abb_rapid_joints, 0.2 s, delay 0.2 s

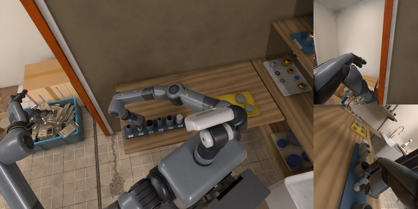R joints 78 6 -92 41 -84 105 5, 482 19 83, 0 0 -100, -71 -70 0, 18, tips 17 29 123, 25 63 124, 6 65 125, -13 41 58. L joints 8 81 29 97 -88 56 -143, 567 372 571, 51 -53 -68, -86 -37 -36, 96, tips 17 13 122, 29 -106 123, 6 -107 125, -18 -107 121. Torso joints 746. Camera -20 228 1208, 42 -29 -86, -59 -81 -2
T_ROB_R: MoveAbsJ [77.8,6.4,-92.1,40.8,-83.9,104.7,4.6], vmax, fine, tool0;
T_ROB_R: g_MoveTo 18.0;
T_ROB_R: Set_thumb [17.5,29.3,123.0];
T_ROB_R: Set_index [24.9,62.6,124.1];
T_ROB_R: Set_middle [5.6,65.1,125.0];
T_ROB_R: Set_ring [-13.4,41.2,57.7];
T_ROB_L: MoveAbsJ [7.8,81.3,29.2,97.3,-88.1,56.5,-142.8], vmax, fine, tool0;
T_ROB_L: g_MoveTo 96.0;
T_ROB_L: Set_thumb [16.9,12.6,122.0];
T_ROB_L: Set_index [29.1,-106.0,123.5];
T_ROB_L: Set_middle [5.6,-106.9,124.6];
T_ROB_L: Set_ring [-18.0,-107.0,121.0];
Set_torso [745.9];

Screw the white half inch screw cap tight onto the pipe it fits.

T_ROB_R: MoveAbsJ [75.0,7.8,-88.5,38.1,-79.3,103.5,16.6], vmax, fine, tool0;
T_ROB_R: g_MoveTo 2.7;
T_ROB_R: Set_thumb [19.2,56.9,112.0];
T_ROB_R: Set_index [23.9,50.2,119.9];
T_ROB_R: Set_middle [5.6,48.1,117.0];
T_ROB_R: Set_ring [-13.4,42.2,56.7];
T_ROB_L: MoveAbsJ [7.8,81.2,29.2,97.2,-88.0,56.5,-143.0], vmax, fine, tool0;
